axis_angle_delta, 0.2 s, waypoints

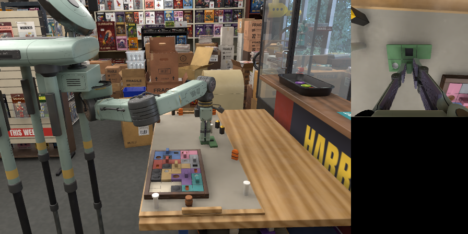R 699 1 44, 0 0 -100, 4 -100 0, 16. Base. Camera 565 -1132 550, 0 94 -34, 100 -1 -2

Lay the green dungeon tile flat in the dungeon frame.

position: 0.0 0.0 -0.1; rotation: 0.03 -0.94 -0.34 0.1; gripper: 0.0
base: 0.0 0.0 0.0
